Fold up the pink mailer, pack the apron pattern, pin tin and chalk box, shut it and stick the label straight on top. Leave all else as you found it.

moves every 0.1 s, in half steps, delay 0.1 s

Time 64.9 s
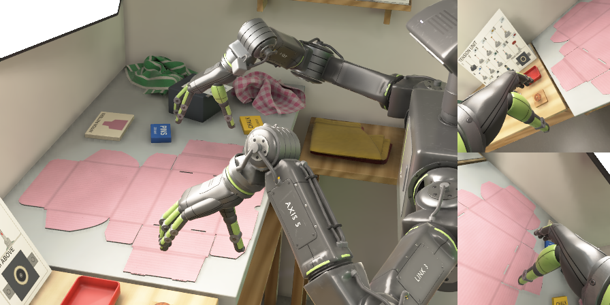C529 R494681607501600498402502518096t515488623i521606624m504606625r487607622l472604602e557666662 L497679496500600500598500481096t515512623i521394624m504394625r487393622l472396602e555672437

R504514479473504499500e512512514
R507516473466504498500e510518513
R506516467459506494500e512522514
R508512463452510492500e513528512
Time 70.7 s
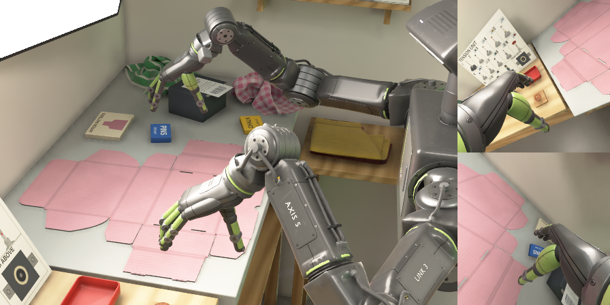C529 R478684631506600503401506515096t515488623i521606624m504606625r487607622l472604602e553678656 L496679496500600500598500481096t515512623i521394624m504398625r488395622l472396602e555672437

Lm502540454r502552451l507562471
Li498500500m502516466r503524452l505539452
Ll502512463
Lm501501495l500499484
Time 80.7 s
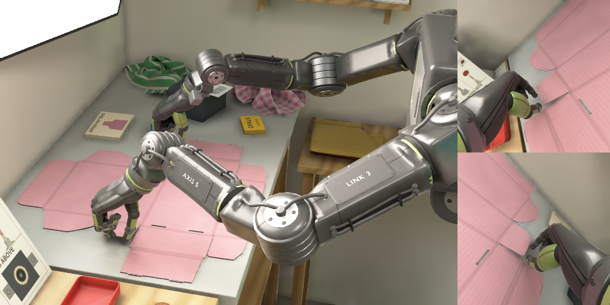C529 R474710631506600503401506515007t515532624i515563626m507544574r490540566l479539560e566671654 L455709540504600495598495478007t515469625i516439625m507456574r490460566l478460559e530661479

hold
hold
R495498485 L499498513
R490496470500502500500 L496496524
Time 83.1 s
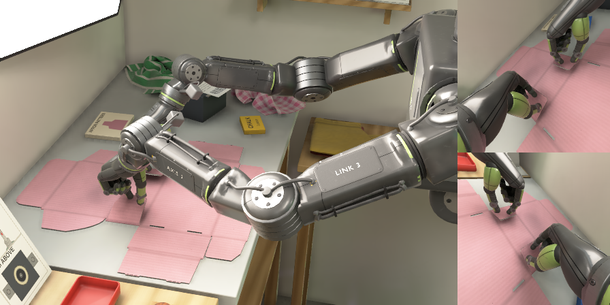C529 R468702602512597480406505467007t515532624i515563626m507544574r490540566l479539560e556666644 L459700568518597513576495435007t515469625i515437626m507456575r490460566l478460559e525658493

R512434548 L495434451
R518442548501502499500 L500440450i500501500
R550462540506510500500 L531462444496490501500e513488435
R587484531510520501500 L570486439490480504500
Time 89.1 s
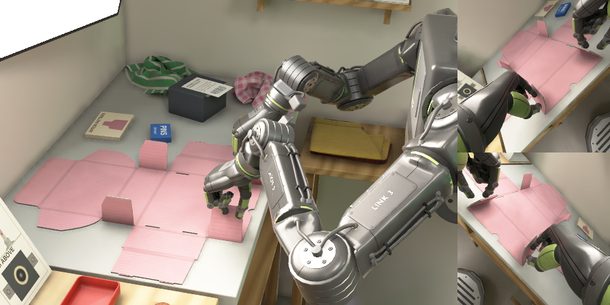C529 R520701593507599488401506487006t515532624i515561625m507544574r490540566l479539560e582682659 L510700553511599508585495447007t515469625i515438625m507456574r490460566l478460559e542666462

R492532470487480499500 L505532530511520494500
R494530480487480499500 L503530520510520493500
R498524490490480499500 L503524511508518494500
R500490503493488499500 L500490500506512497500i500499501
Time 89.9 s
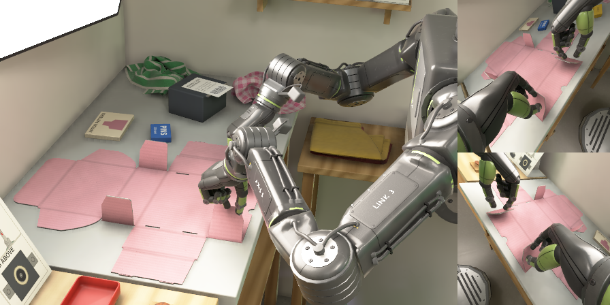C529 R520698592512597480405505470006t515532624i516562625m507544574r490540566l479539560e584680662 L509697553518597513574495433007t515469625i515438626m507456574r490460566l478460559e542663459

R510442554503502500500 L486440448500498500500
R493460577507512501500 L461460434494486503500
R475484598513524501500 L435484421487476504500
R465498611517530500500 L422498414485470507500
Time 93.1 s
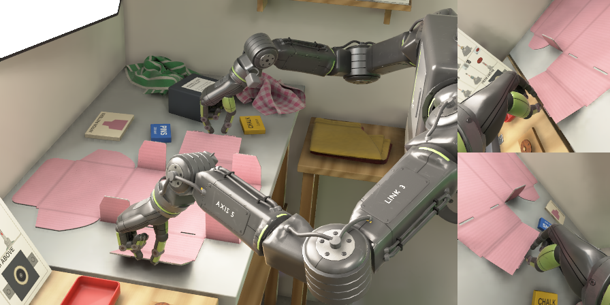C529 R500700640505600501400505500006t515531624i515561625m507544574r490540566l479539560e589669673 L471699518504600498590496456007t515469625i515439625m507456575r490460566l478460559e544655452

R495480451484488499500 L515482545511510491500
R498486453 L513484538507506493500i500498501
R502476469i500503501 L512474520503504497500
R505466489500496497500i500503501e487482504 L507460501499502499500i500497501
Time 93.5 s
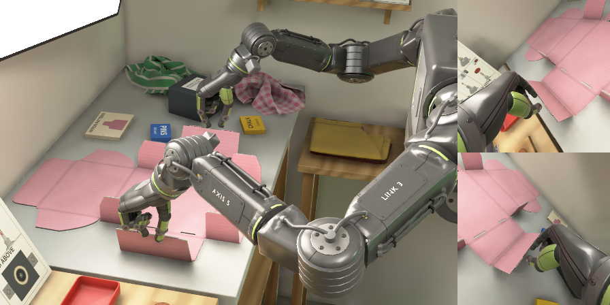C529 R499694634505600495400505496007t515531624i515562626m507544574r490540566l479539560e585669672 L473693524507600503588495452007t515469625i515439625m507456575r490460566l478460559e542654454

R504468499 L503464494i500498501
Ri500500499
Ri500499499 Li499500500
hold
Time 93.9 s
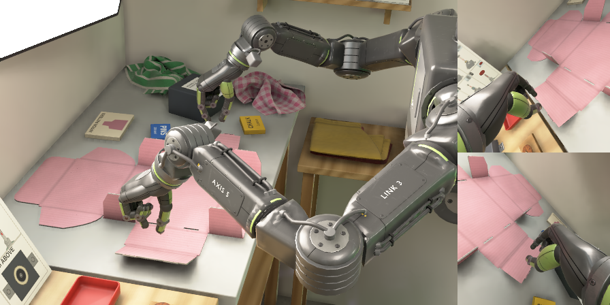C529 R500691633505600495400505494007t515531624i516563625m507544574r490540566l479539560e584666673 L473689524507600502588495452008t515469625i515437626m507456575r490460566l478460559e541653454

R503498497501496501500t500494500i499506500 L503496506t501505500i500496500
R517496477507478507500 L514492541507504498500t500517500i500484500
R530496457513456512500 L527486579514506494500t500526500i499474500
R539498448516446515500 L534484597517506491500i500479499e474510539
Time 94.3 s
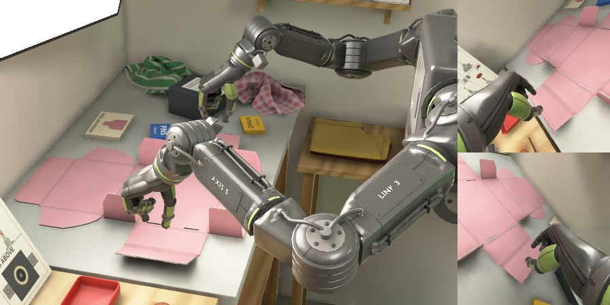C529 R502690629501600501402501478015t515526624i515568625m507544574r490540566l479539560e586667674 L476688532509599507586495450031t515484625i515422626m507456575r490460566l478460559e539654457

R539498448516444515500 L534484597517506491500i500489499e474508542
R537498447516442515500 L534486597517506491500
R536496448517444517500 L534488597517506491500
R537498447516444515500 L532494597518506493500
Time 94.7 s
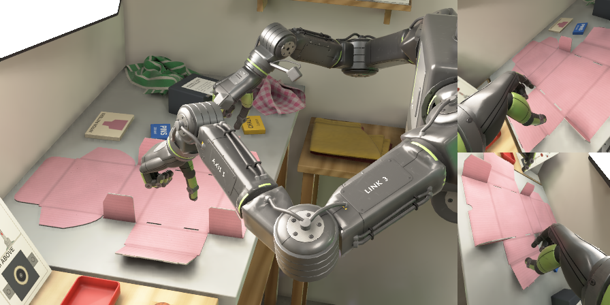C529 R509690619488599510418496444016t515526624i515568625m507544574r490540566l479539560e589666675 L482685551516597517584496446048t515496625i515411625m507456575r490460566l478460559e535655464

R537498447516444515500 L530504596520506491500
R537500447514444517500 L524528590518506490500
R537500450514444517500 L517550580517506491500
R533498457513452512500 L510556565515506495500
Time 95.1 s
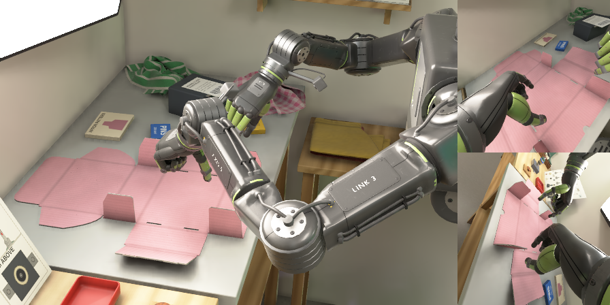C529 R517690607468594512453496412016t515526624i515568625m507544574r490540566l479539560e590666676 L489691574525592530581497441048t515496625i515411625m507456575r490460566l478460559e531664479

R526496464512460511500 L505552547513504496500
R519498471509470508500 L503542531510502496500
R514498480506478506500 L503530523508502497500
R508498489 L502514513
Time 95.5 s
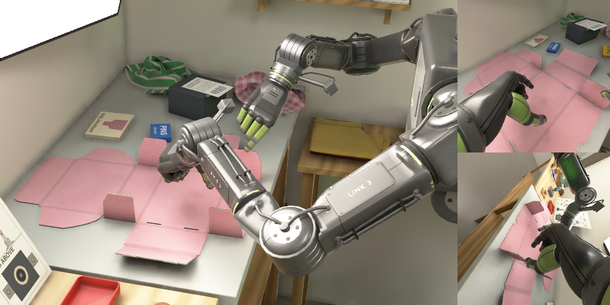C529 R521690601459591510476500403016t515526624i515568625m507544574r490540566l479539560e589665676 L489700583529589536579499438048t515496625i515411625m507456575r490460566l478460559e533670484

hold
R501498499500500500500
hold
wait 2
R502520507t500504500i500496500 L502518518
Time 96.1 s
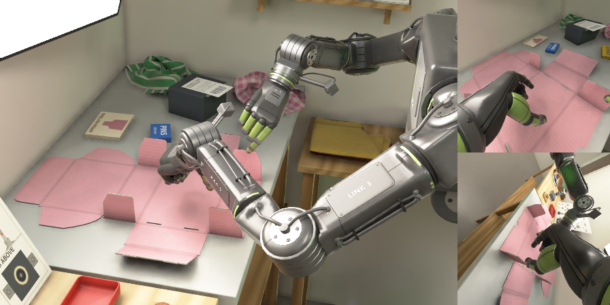C529 R521690600459591510477500403016t515526624i515568625m507544574r490540566l479539560e589665676 L489701584529588537579500438048t515496625i515411625m507456575r490460566l478460559e533670485

R503540514500498500500 L501536537
R502542516t500504500i500496500 L502538530e499510527
R502534513500498500500t500503500i501495500 L502532510
R502526507t500498500 L500526497
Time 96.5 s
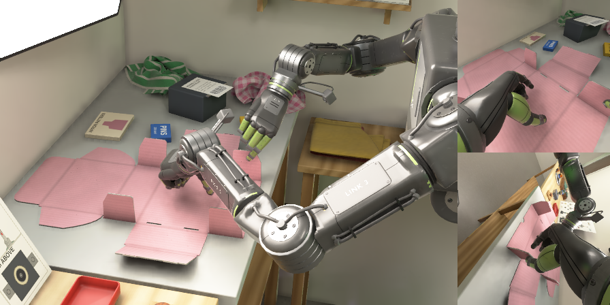C529 R521698603459591509479500402009t515530624i515563625m507544574r490540566l479539560e593667677 L489708589529589536579500438048t515496625i515411625m507456575r490460566l478460559e533673490

R501518504i501495500 L501524496
R501508501i500496500 L503524497
Ri500496500 L506534497
Ri500495500 L506536497t497498499
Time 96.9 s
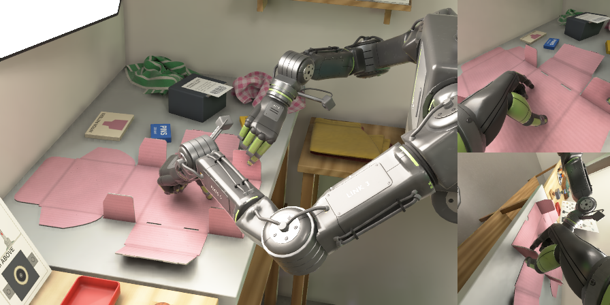C529 R521701604459591509479500402008t515528624i516558625m507544574r490540566l479539560e595667677 L489710589529588538579501438049t518498625i516412625m507456575r490460566l478460559e534673490

Ri500495500 Lt497497499
Ri501495500 Lt496496500
Rt500502500i500497499 Lt495495500i498498500
Rt501511498i502490496m500500498r500500498l500500499 Lt494495501i497499501
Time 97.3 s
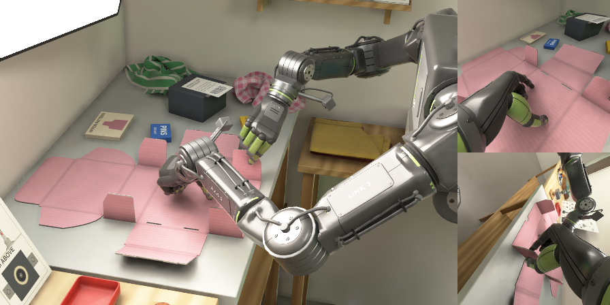C529 R522701604459591509479500402005t515528624i517552625m506544574r490540566l479539560e595668677 L489710589528588538579501438049t518498624i517411625m507456575r490460566l478460559e534674490

Rt500505500i500498500m499500500r499500500l501500500 Lt493494501
Rt500504501m500500501r500500501 Li497498500
Rt500504499i500497498m500500501r500500501 Lt493494500
R490496502t501517495i503485493m500500497r500500497l500500498 Lt496491500i499503500m500500499
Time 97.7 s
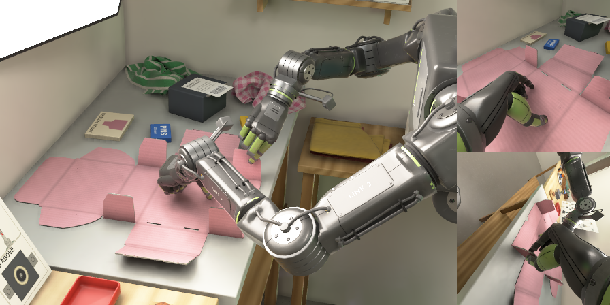C529 R522700604459591509479500402000t515534624i517550625m506544574r490540566l479539560e595668677 L489710589528588538579501438049t517498624i516412626m507456575r490460566l478460559e534674490

R480492500t503525490i505476488 Lt498483500i500513500m500500497r500500497l501500498
R469488501m500500497r500500497l501500497 Lt499477499i501518499
R456490505t502523491m500500497r500500497l501500497 Lt498481500i500515500m500500497r500500497l501500497
R444496510i504479489m500500497 Lt497486500i499512500m500500497r500500497
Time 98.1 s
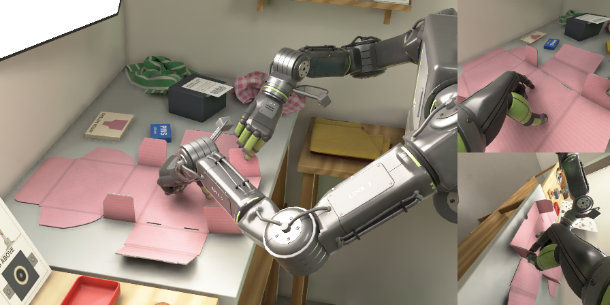C529 R517698603459591509479500402000t516535624i517547624m506544570r490540562l479539556e590667675 L489710589528588538579502438038t520489624i517416626m507456571r490460563l479460557e534674490

R437506511m500500497r500500497l500500498 Lt496497500i499505500m500500497l501500498
R434520511t501524490m500500497r500500497l500500498 Lt496500500i499503500m500500497r500500497l500500498
R437532511 Lt495502500i499501500m500500497l500500498
R448540511m500500497r500501497l500501498 L507534498t495503500i499500500r500499498l500499498
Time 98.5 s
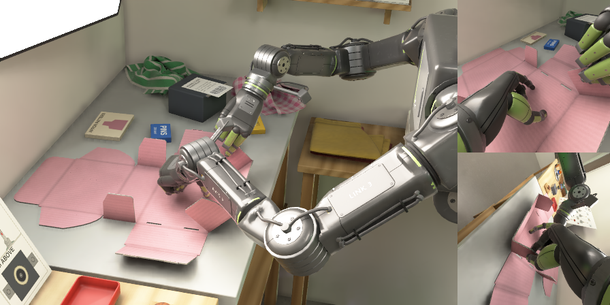C529 R504699605458590509479500402000t515535624i518547624m506544566r490540559l479539554e583668671 L489710589527588539579502438037t521488624i517416626m507456567r490460560l479460554e534674490

R462544511 Lt494504500i498498500m499500500r500499500l500499500
R480540506 Lt494504500m500500502r500499502l500500502
R497536503m500501498r500501499l500501499 Lt494505500i498497500m500500503
Li498496500m500500503r500500503l500501502
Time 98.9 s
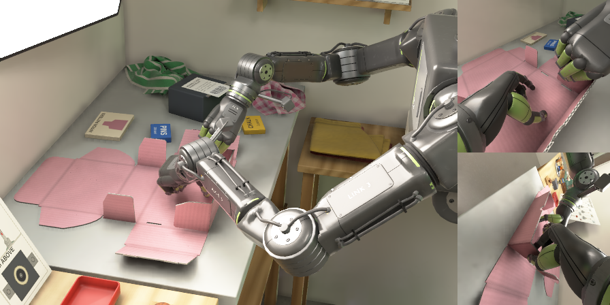C529 R499703606458590509479500402000t513536624i518547624m506544564r490541557l479540552e581670669 L488710589527588539579503439038t521489624i517416626m506456568r490459561l478460555e534674490

R506520500t507523490r500501499l500501499 Lm500500503l501501502
hold
Lr500500501
R506512503t506517494i503484492r499501500 Lt494505500m500500501r500500501l500500501
R507504507t502506499i501494498r500501500
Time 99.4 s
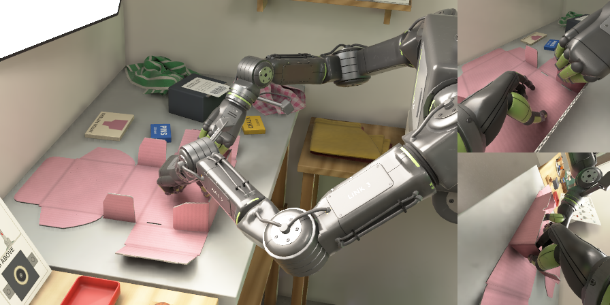C529 R498705606458590509479500402000t512536623i517548624m506545563r490542556l478542551e581670669 L488710589528588539579503439038t521489624i517417626m506456571r490459563l479461557e534674490

R507494510t500499500i500501500r500499500 Lm500500501r500500501
R504494507t500497500i500503500r500499500
Rt500495500i500505500
Rt501489500i498520500m500499505r500500503l500498504
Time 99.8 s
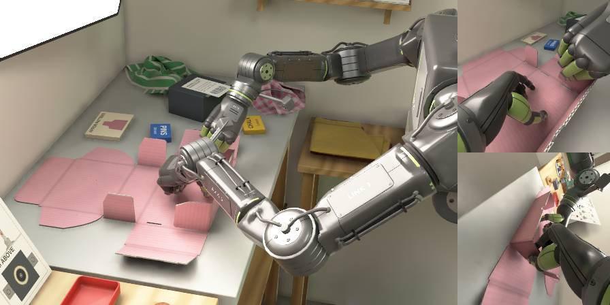C529 R500703607459591509479500402000t512532624i517548625m506545563r490541556l478542551e582669670 L488710589527588539579503439038t520489624i517416626m506456572r490459564l479461558e534674490

R494498503t503488500i498520498m500499504r500499503l500499503 Ll500500501
R472482509t503490500i498516499m500499509r500499507l501498506
R447466518t502501500i499506500m500500504l501499504
R430472521t500505500i499500501r500500504l501499504 Lm500500501
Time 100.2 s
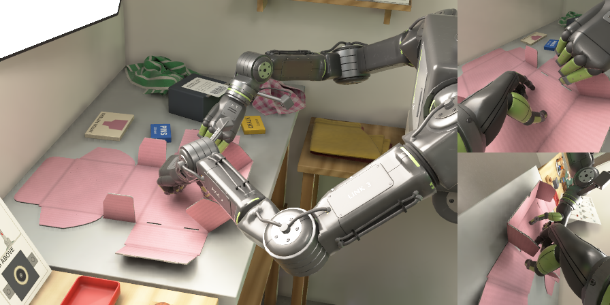C529 R496701609459591509479500402021t515520624i515569624m506543570r490540562l478539556e578667668 L488710589527588539579503439038t520489624i517417626m506456572r490459564l479461559e534674490

R423488520t500506501m500500502r500500502
R421500519m500499503r500500502
R421506519l500500501
R423510517m500500502
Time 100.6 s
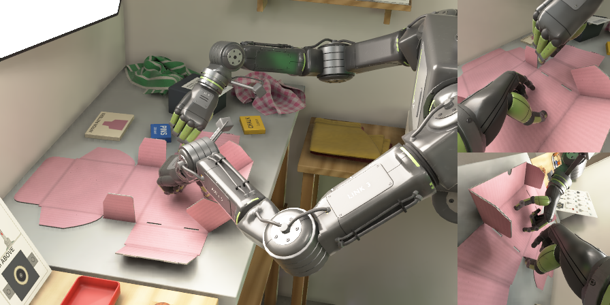C529 R481699612459591509479500402015t515526625i515568625m506543572r490540565l479539559e570665663 L488710589527588539579503439038t520490624i517417626m506456573r490459564l479461559e534674490

R427510516
R455506509
Rm500501501
hold
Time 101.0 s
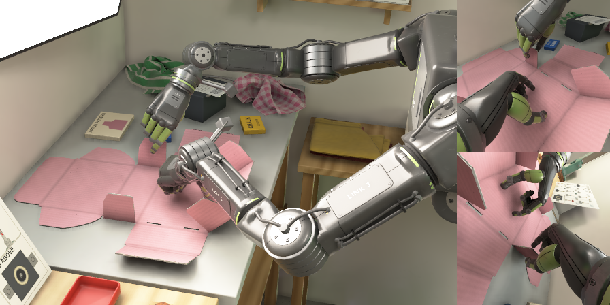C529 R466701615459591509479501402014t515526625i515568625m506543573r490540566l479539560e560662654 L488710589527588539579503439038t521490624i517417626m506456573r490459564l479461559e534674490

hold
hold
R499500501
Rt500507499i500496500
hold
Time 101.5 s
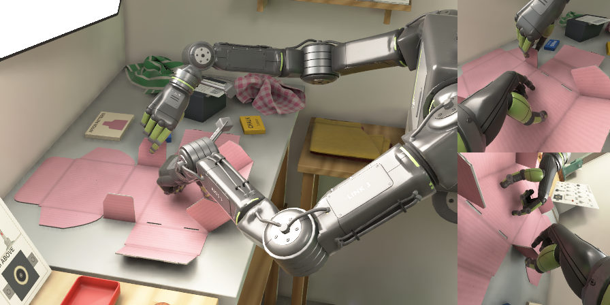C529 R467701616459591510479501402014t515526625i515567625m506543574r490540566l479539560e560662654 L488710589527588539579503439038t520490624i517417626m506456573r490459564l479461559e534674490

hold
Rt500504500i500496500
hold
Rt500503500i500496500
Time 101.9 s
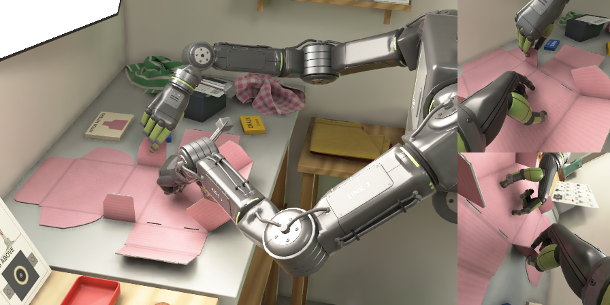C529 R466701616459591510479501402004t515534624i515562625m506544574r490540566l479539560e560662654 L488710589527588539579503439038t520490624i517417626m506456573r490459564l479461559e534674490

Rt500504500i501496500
Ri501496500
Rt500504500i501496500
Rt500504500i500496500
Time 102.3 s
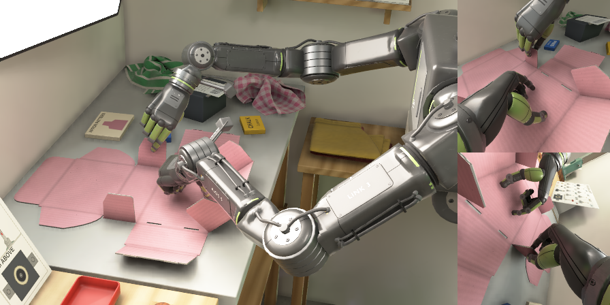C529 R467701616459591510479501402000t515538624i516558625m506544574r490540566l479539560e560662654 L488710589527588539579503439038t520490624i517417626m506456573r490459564l479461559e534674490

Rt500504500i500496500
Rt500499500
Rt501510496i502490496m500500499r500500499l500500499
Rt502522490i504480490m500500497r500500497l501500497
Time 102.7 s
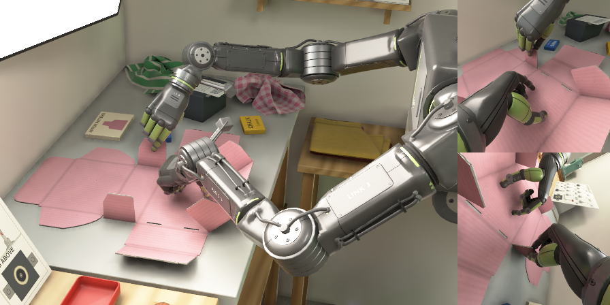C529 R467701616459591510479501402000t515539625i516555626m506544574r490540566l479539560e560662654 L488710589527588539579503439038t520490624i517417626m506456573r490459564l479461559e534674490

Rt504530485i506473485
Rm500500497r500500497l501501497
Rm500500497r500500497l501500497
Rm500500497l500500498
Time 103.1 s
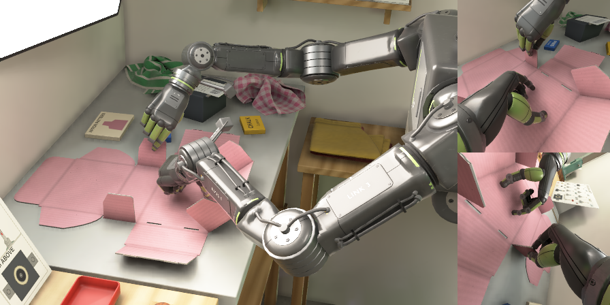C529 R466701616459591510479501402000t515541624i516553625m506544571r490540563l479539556e560662654 L488710589527588539579503439038t521490624i517417626m506456573r490459564l479461559e534674490

Rm500500497r500500497l500500498
hold
Rm500500497r500501497l500501498
hold
Rm500500497l500501498
Rm500500497r499501499l500501499
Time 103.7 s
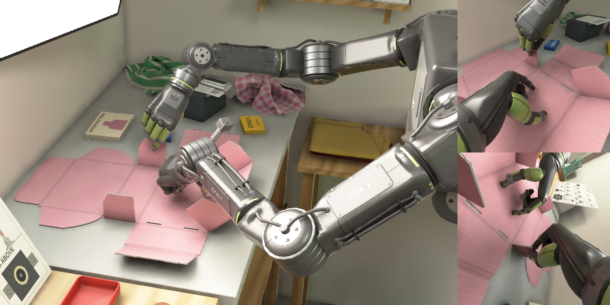C529 R466701616459591509479500402000t515542623i516553625m507544565r491541557l479540552e560662654 L488710589527588539579503439038t521490624i517417626m506456573r490459564l479461559e534674490

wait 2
Rm500501499r500501499l500501499
hold
R506496500
R511492500500498500500
